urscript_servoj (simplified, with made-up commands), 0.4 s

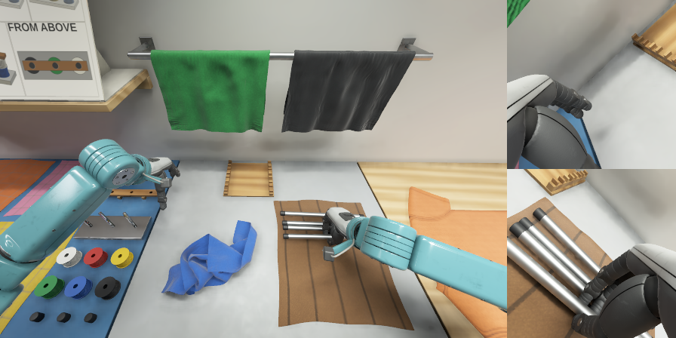R joints 40 54 -58 133 17 -82 69, 431 -207 780, 0 0 -100, 100 -1 0, 9, tips 16 35 123, 22 58 125, 3 58 124. L joints 44 41 -33 116 31 -88 41, 539 241 853, 0 0 -100, -100 0 0, 96, tips 15 12 123, 21 -106 124, 4 -106 125. Torso joints 233. Base. Head 0 45. Camera 181 0 1289, 71 0 -71, 0 -100 0
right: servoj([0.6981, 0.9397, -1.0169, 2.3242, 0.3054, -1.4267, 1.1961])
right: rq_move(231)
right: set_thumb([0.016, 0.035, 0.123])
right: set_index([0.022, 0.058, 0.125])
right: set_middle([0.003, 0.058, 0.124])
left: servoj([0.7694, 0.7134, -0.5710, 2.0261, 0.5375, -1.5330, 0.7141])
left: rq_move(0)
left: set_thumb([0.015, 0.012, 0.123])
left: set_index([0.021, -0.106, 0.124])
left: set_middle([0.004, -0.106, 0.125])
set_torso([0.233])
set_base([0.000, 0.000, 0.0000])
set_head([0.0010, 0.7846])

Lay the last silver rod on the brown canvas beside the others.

right: servoj([0.7053, 0.9335, -1.0128, 2.3089, 0.3141, -1.4205, 1.1866])
right: rq_move(255)
right: set_thumb([0.017, 0.052, 0.117])
right: set_index([0.020, 0.047, 0.121])
right: set_middle([0.004, 0.053, 0.122])
set_head([0.0026, 0.7840])
